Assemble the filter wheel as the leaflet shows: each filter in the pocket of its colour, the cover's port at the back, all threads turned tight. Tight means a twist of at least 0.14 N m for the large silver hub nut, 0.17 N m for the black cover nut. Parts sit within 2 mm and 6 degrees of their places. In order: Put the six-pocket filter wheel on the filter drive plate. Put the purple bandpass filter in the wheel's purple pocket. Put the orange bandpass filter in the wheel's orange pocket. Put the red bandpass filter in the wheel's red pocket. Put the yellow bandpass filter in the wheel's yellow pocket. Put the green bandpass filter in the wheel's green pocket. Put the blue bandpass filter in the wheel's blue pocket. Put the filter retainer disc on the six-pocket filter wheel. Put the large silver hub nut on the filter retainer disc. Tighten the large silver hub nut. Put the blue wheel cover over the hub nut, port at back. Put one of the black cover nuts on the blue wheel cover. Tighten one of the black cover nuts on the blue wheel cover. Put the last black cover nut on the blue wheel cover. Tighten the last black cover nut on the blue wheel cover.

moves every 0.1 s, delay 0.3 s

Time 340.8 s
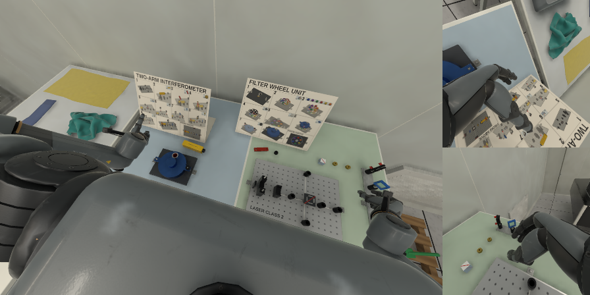C562 R642644278508577564599500488029t517524624i526569625m506570624r487541567e611559177 L415640353488518598524405520096t517513622i529394623m506393624r487460566e383540286 E517562

L566502502504473457500e510533513
L567499499502473456500
L568496496500472456500
L566493494497471456500
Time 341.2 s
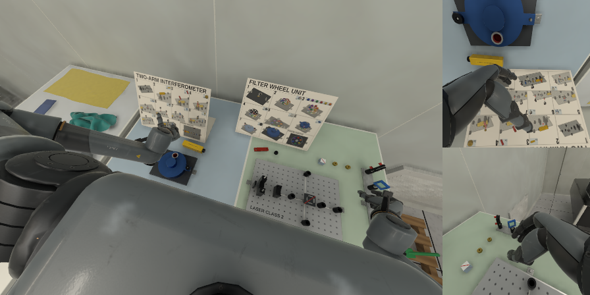C562 R642644278508577564599500488029t517524624i526569625m506570624r487541567e611559177 L442642356462523589458409506096t517513622i529394623m506393624r487460566e387554293 E517562

L566489493495471456500
L564485492493471457500e517530506
L561482491491472458500e518528505
L557478492489472459500e518528502
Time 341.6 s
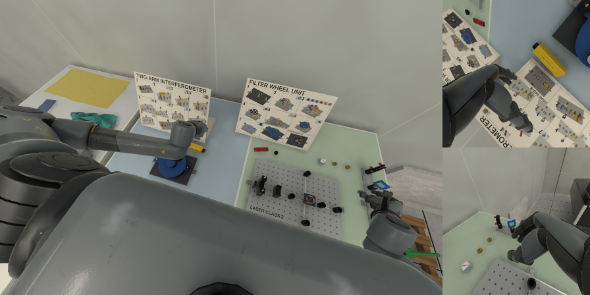C562 R642644278508577564599500488029t517524624i526569625m506570624r487541567e611559177 L472640353452556567414454477096t517513622i529394623m506393624r487460566e394570297 E517562

L553475492487473460500e519527500
L549472493487474462500e519525499
L544471494486475464500e519524498
L538470496485477467500e518522497
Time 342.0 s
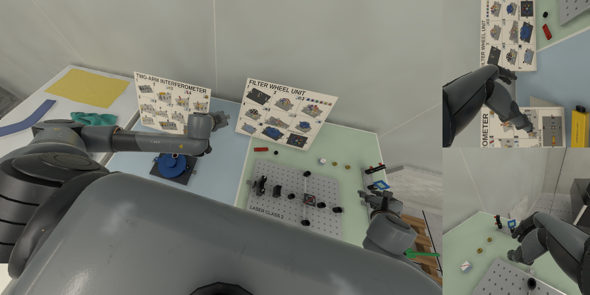C562 R642645278508577564599500488029t517524624i526569625m506570624r487541567e611560177 L498632348475589538418501442096t517513622i529394623m506393624r487460566e402582299 E517562

L533470497485478469500e518519497
L528471498485480471500e517517496
L523473499486482474500e516516496
L519474500487483477500e515514496
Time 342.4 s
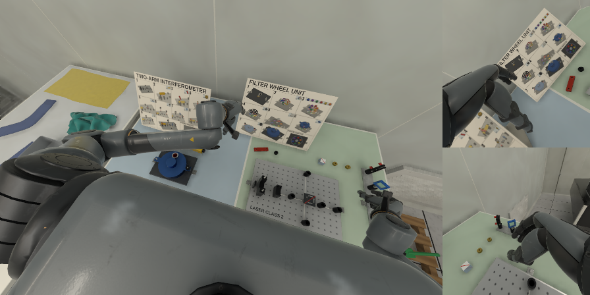C562 R642645278508577564599500488029t517524624i526569625m506570624r487541567e611560177 L517619346514598513451519415096t517513622i529394623m506393624r487460566e411592298 E517562

L515476501488485479500e513512496
L512479502489488482500e511510496
L509483502490490485500e510508497
L506486501492492489500e508506497
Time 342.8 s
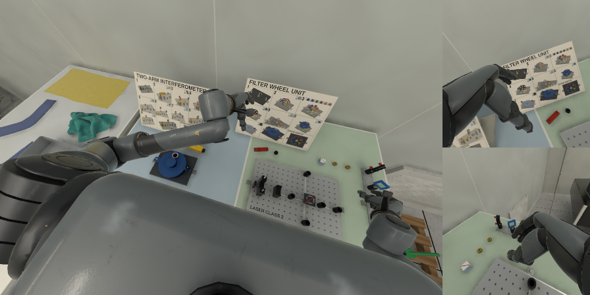C562 R642645278508577564599500488029t517524624i526569625m506570624r487541567e611560177 L527608345547588502481512403096t517513622i529394623m506393624r487460566e417598296 E517562

L504490501494494492500e506505498
L503493501496496494500e504503499
hold
hold
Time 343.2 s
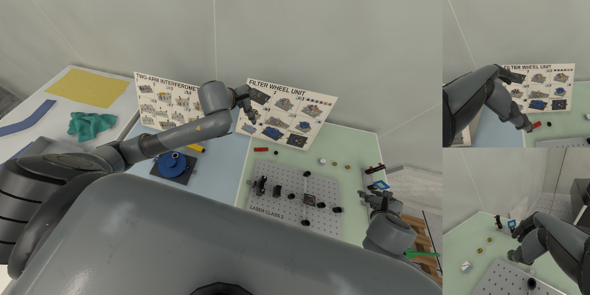C562 R642645278508577564599500488029t517524624i526569625m506570624r487541567e611560177 L531601346562578498495501400096t517513622i529394623m506393624r487460566e421601295 E517562

L500500500
hold
hold
hold
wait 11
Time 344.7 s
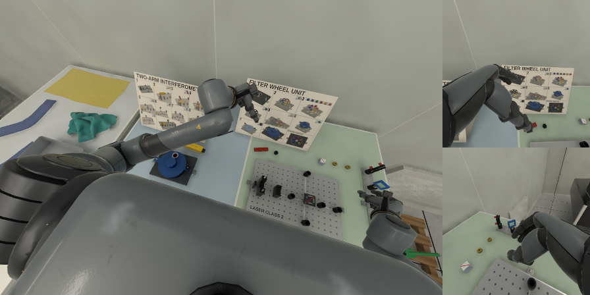C562 R642645278508577564599500488029t517524624i526569625m506570624r487541567e611560177 L531600346564577498497500400096t517513622i529394623m506393624r487460566e421601295 E517562

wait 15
L505509500501503502500t500495501i500503501m500501500
L511518499503507504500t500487502i499512502m500507500
L517527498505511506500t500482501i498516501m500512500
L521533498505514508500i499513500m500512500
L523535499505515509500t500488500i499510500m500512500
L523536498506516509500t500488500i499511500m500512500
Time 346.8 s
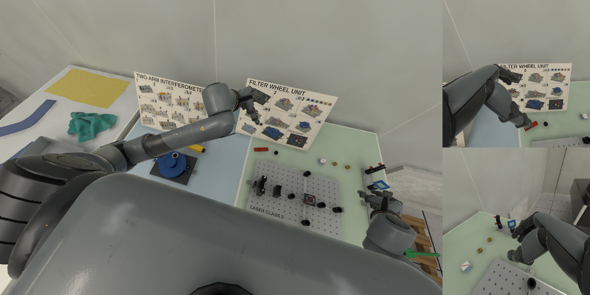C562 R642645278508577564599500488029t517524624i526569625m506570624r487541567e611560177 L535607345559581495487504401082t517501624i528405625m506400624r487460566e423601296 E517562

L523536498506516509500t500485500i499513500m500512500e513494514
L523535498506515509500t500487500i499511500m500512500e516494515
L522535497506515509500t500497500m500512500
L523536497506516509500t500499500i500505500m500511500
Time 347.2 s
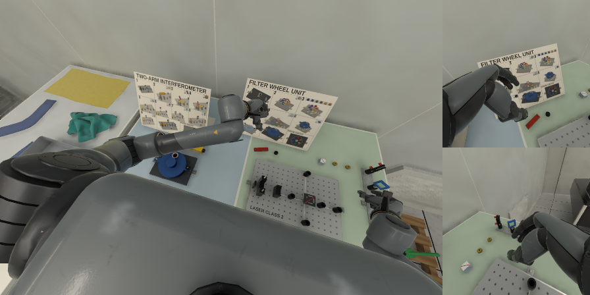C562 R642645278508577564599500488029t517524624i526569625m506570624r487541567e611560177 L545624344545589490463508408052t517485623i527419625m506415625r487460566e428599302 E517562

L523536497506516509500t500499500i500504500m500505500
L523536497506515509500m500503500
L523536497506515509500t500501500i500501500
L523535497506515509500t500495499i500503499m500504499r500500499
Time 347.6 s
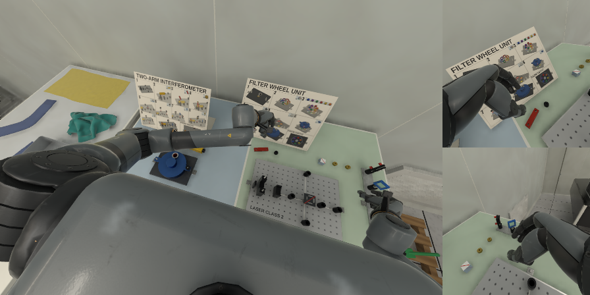C562 R642645278508577564599500488029t517524624i526569625m506570624r487541567e611560177 L554640343530595489441509420036t517480623i526427625m506428625r487460566e437598307 E517562

L524536496506515508500t500499500i500501500m500501500r500500501e534493508
L523536496506515508500t500494499i500503499m500502499r500500499
L522536496505515509500t500500501i500499500m500499500r500500501
L521534496505514509500
